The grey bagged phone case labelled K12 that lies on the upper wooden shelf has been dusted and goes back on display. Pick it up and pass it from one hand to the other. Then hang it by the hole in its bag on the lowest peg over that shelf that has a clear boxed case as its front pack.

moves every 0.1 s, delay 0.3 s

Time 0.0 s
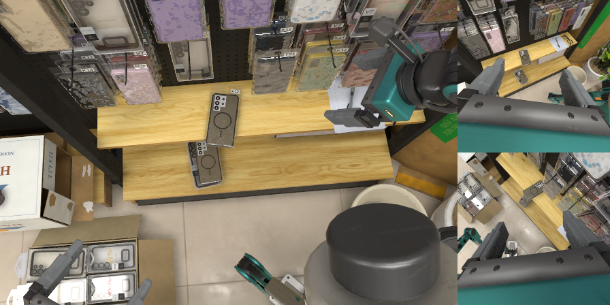C573 R548651324457585532548491587094e637604274 L462641257537552577587509452094e431668168

hold
R500503500 L500503500
R500510500e500509500 L500510500e500509500
R500517500e500518500 L500518500e500518500
R500522500e500521500 L500523500e501522499
R500524500e500520500 L500524500e502522498
R500523500e500520500 L500522500e501521498
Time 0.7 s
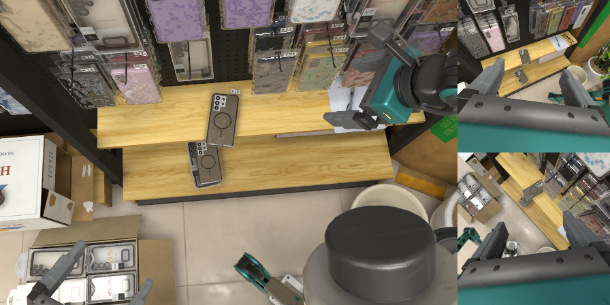C573 R548654324457585532548491587094e637606274 L462645257537552577587509452094e432670167

R500518500e500519500 L500518500e499518501
R500511500e500519500 L500511500e497514505
hold
hold
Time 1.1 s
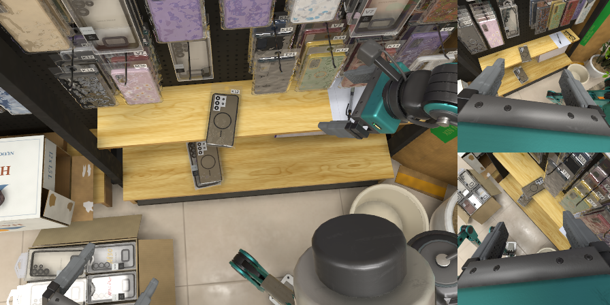C573 R548664324457585532548491587094e637615274 L462655257537552577587509452094e432680167

hold
hold
hold
Re499495498
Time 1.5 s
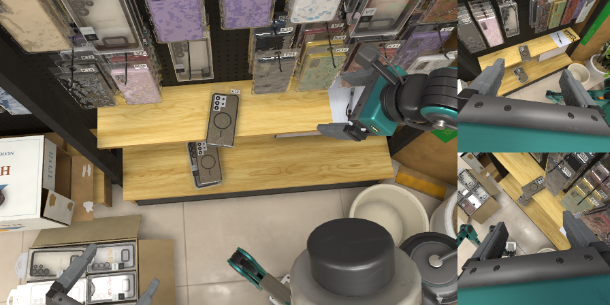C573 R548666324457585532548491587094e637620274 L462656257537552577587509452094e431684168

Re497484494
Re494476491
Re492474490
Re491474490
Re489474490
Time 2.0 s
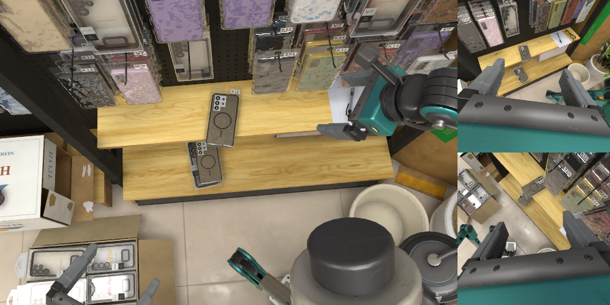C573 R548666324457585532548491587094e637617273 L462656257537552577587509452094e431684168

R500500500500500500460e488474491
R498504502499501501460e490481498
R495509505498503502460
R489518508497505504460
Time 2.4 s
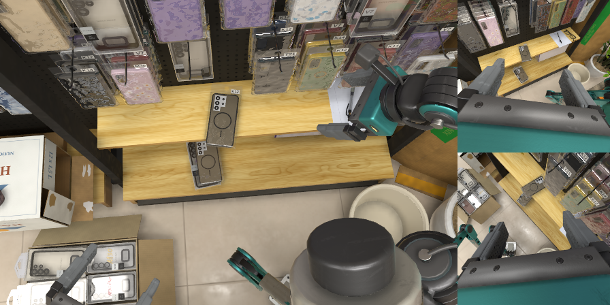C573 R548666324458585532548491587094e633605269 L462656257537552577587509452094e431684168

R484526511495507506464
R480535513493510508500
R477543512492511509500e479506548
R475547508492511510500e487527550
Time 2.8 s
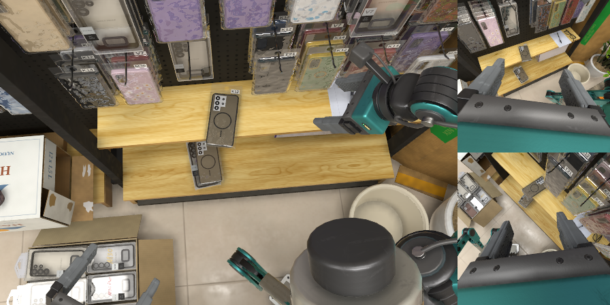C573 R545670326456584532552495585070e628599273 L462656257537552577587509452094e431684168

R475548504492511510500
R476548501493512509500
R476548498493512509500
R476548496492512509500
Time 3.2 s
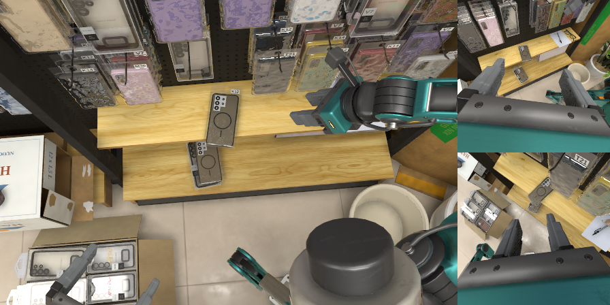C573 R535688331450582529564512576043e621604293 L462657257537552577587509452094e431684168

R476548495492512509500
R482536496494509508500
R491519497497505505500
R497509498499503502500
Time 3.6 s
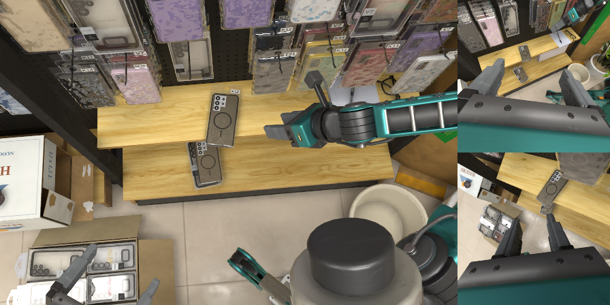C573 R525710330444578528573531561043e619631308 L462656257537552577587509452094e431684168

R497507500499502501500
R497507500498502501500
R497507499498502502500
R497508499499502502500
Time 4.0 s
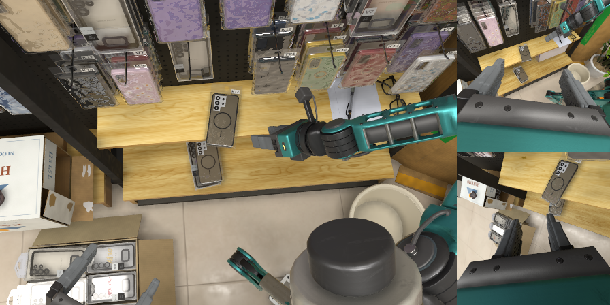C573 R519721329441575529576540551043e615642312 L462656257537552577587509452094e431684168

R497508499499502502500
R496507499498502501500
R495507498498501501500
R495507498499502502500e499511499
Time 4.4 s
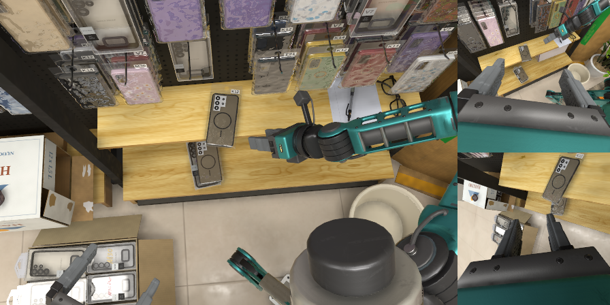C573 R518724329439574529576543548043e614645313 L462656257537552577587509452094e431684168

R497508500499503502500e503518495
R496513500497504503500e505527491
R494519500496506505500e505538486
R493521500496507505500e504541483
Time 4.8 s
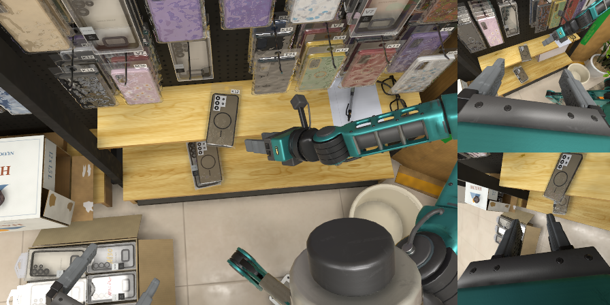C573 R516727328438573529576546545043e612649313 L462657257537552577587509452094e431684168

R492520500496507505500e501540482
R490526501494508507500e499546476
R488533503492511509500e495553469
R488534505491513511500e491552465
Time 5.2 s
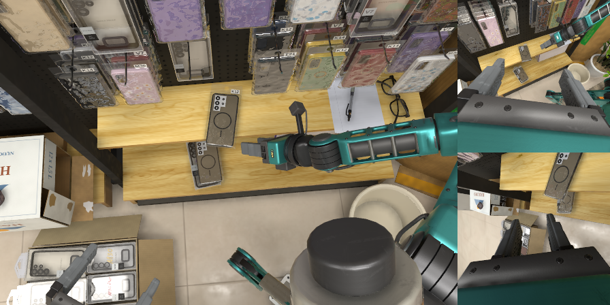C573 R513735328436571530577553536043e614663308 L462656257537552577587509452094e431684168

R489533507491513511500e487546465
R491532509491513510500e483540467
R492531512491513510500e480534471
R493530514491513510500e479528478
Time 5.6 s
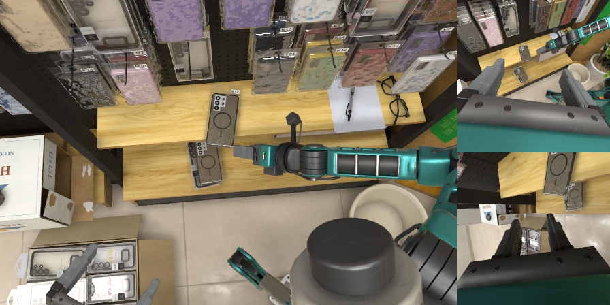C573 R508748329432566533573566517043e612685295 L462657257537552577587509452094e431684168

R494529516491513510500e478522484
R496526516492512510500e479516491
R497522515493510509500e481510499
R498518512494508506500e485505504
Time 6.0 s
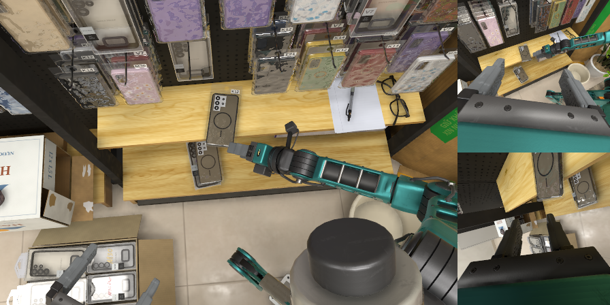C573 R505762334429560537563578493043e604700283 L462657257537552577587509452094e431684168

R499512509496506504500
R500507505498503503500
hold
hold
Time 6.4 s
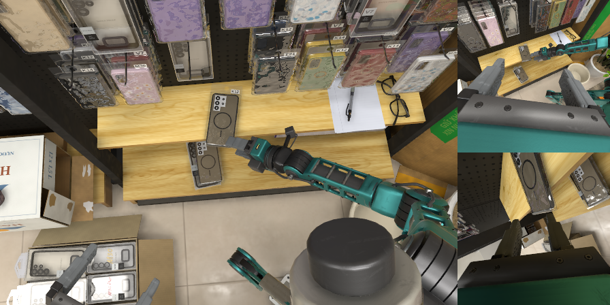C573 R503772341428555542549583475043e596705282 L462656257537552577587509452094e431684168

hold
R499504500501500502500
R498510500503500504500
R499517501505501507500
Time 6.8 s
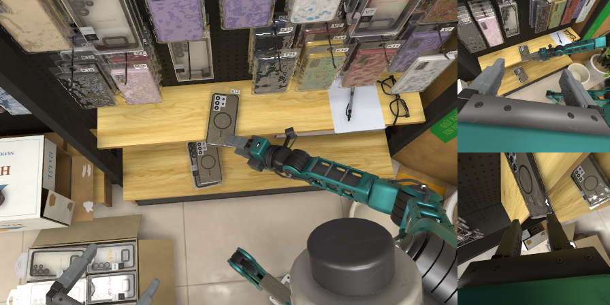C573 R503774342428554543546584472043e594704284 L462656257537552577587509452094e431684168

R498521503506501510500
R495520505505500509500
R491514507504499507500
R486508508503500504500
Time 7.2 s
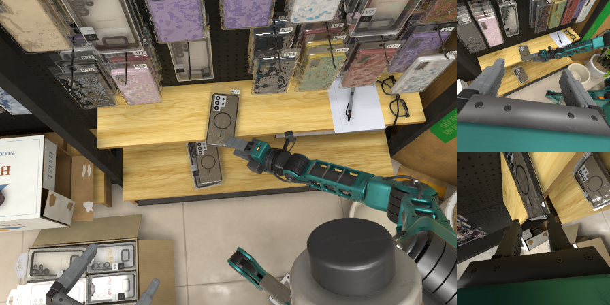C573 R502778342425548545541588476043e591704287 L462656257537552577587509452094e431684168

R485505509
R487502508
R492501506
hold
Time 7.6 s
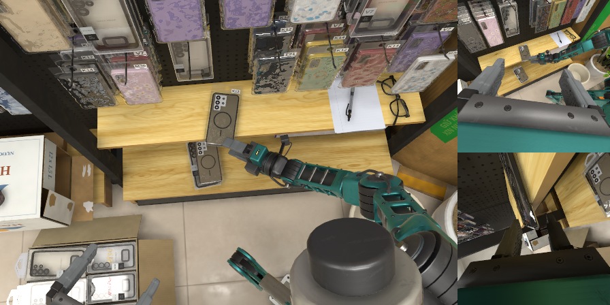C573 R498785345420536548531593482043e576706290 L462656257537552577587509452094e431684168

R499501500500500500500
R499500500
R499500500500500500463
hold
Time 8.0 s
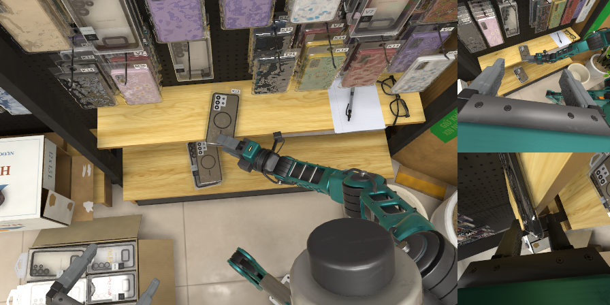C573 R495785347420536548531593482043e570706291 L462656257537552577587509452094e431684168

hold
hold
R501501500
hold
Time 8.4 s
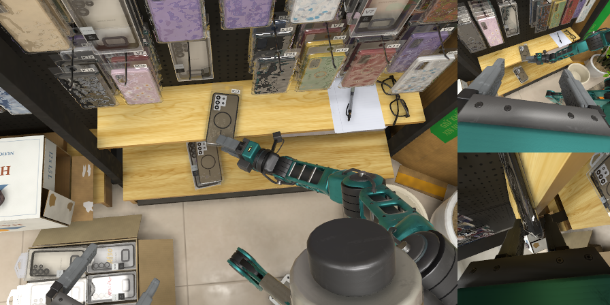C573 R494786347420536548531593482031e569706291 L462657257537552577587509452094e431684168

R502501499499500499500
R502494499500500501500
R502486497501501503500
R503478496503501505500
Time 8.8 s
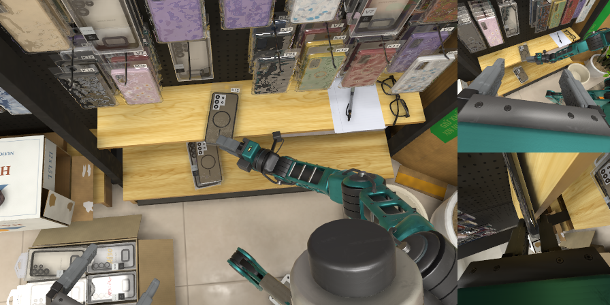C573 R494784347419533548529594483022e569706291 L462656257537552577587509452094e431684168

R500467497505500509500
R500465496505500509500e523499495
R500469496505500508500e519499494
R500476497505500507500e512499496
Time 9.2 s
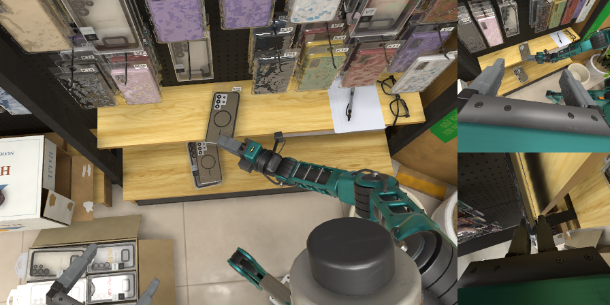C573 R494777346417527550523596486016e577706291 L462657257537552577587509452094e431684168

R500485498503500505500
hold
hold
hold
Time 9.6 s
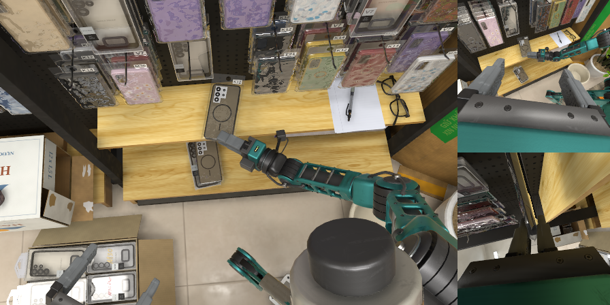C573 R494764345415513551511599494016e585705289 L462657257537552577587509452094e431684168

R500500500
R500500496501499500500 L499502500500500499460
R500500490502497501500 L497506501499500498460
R499500480503494502500 L493512503499501495460
R499501469505492502500 L490519505498501492460
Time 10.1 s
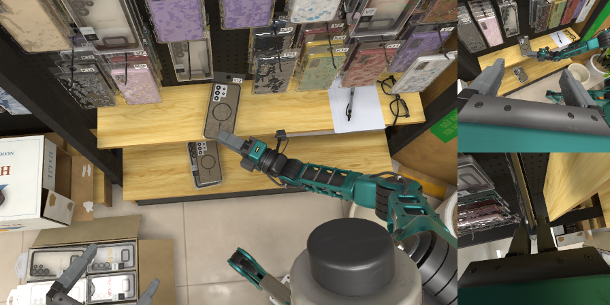C573 R494763345415511551509599494016e586705289 L462656257537552577587509452094e431684168

R498499460508489503500 L488525506497501490460
R497497454509486504500 L487530507497502488465
R497495453509485504500 L487532508497502486500
R497493455510485503500e503496505 L489533508496502486500
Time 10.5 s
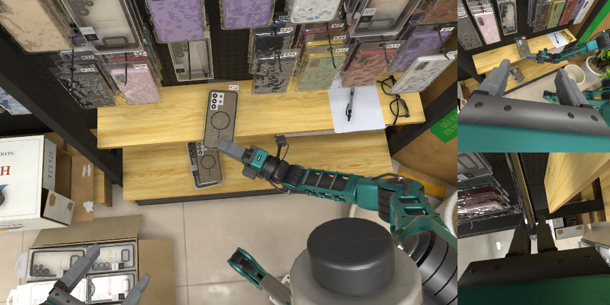C573 R494763336411507545508600500016e587705288 L459662258541551575587501451073e434687166

R497490459510485504500e501494510 L491532508496501487500
R497488463510485504500e500494512 L493531508496501487500
R497487464510485504500e498492514 L495530509497502487500
R497486466510485504500e496490517 L498529510497502487500
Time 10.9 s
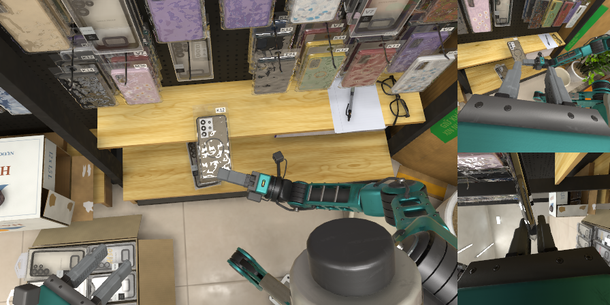C573 R493761316403497525501599515016e589704288 L454676261554545571584481449038e439693163

R497485470509484504500e496490516 L500528511496502486500
R498483472509484504500e496488517 L501527512496501486500
R498481475510485504500e494485521 L502526514496501487500
R498480478510485504500e493484522 L504524515496502487500
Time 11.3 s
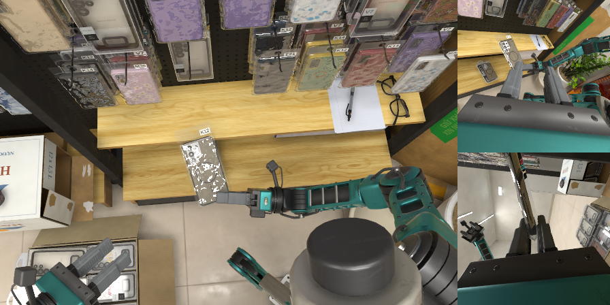C573 R492755299401489501490595529016e589701294 L451689265564536568577462448038e444698166

R499478482510485504500e494483521 L504522517496502487500
R499477485510485504500e492480522 L505522518496501487500
R499478488509486503500e490479522 L506520517497501488500
R500480491508488503500e491480519 L505517515497501489500
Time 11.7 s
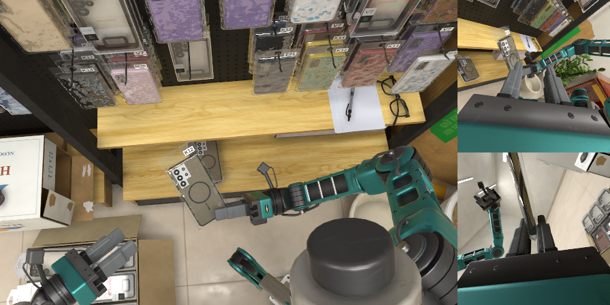C573 R491747288404485476476589539016e586695302 L452701271572526564565444449038e448701173

R500484494506490503500e492484514 L503512512498501491500
R500489496504493502500e494489510 L502508508498501494500
R500493498502496501500 L501504505
hold
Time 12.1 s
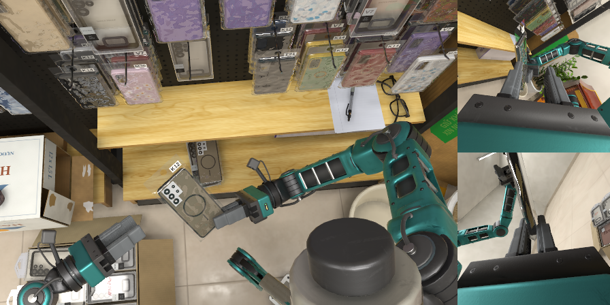C573 R491737283412485455463582544016e583686311 L455709279578514561552430451038e451701182

L500501501500500500500
L500500500
hold
L502501501
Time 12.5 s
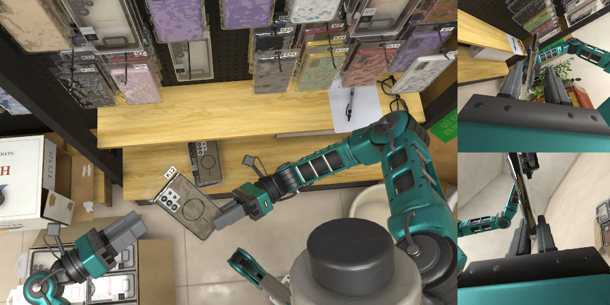C573 R491734281416485448458579545016e581683314 L455712281579511560547426452038e452701186

L506502505
L512503509500500499500
L517504513
L519504515
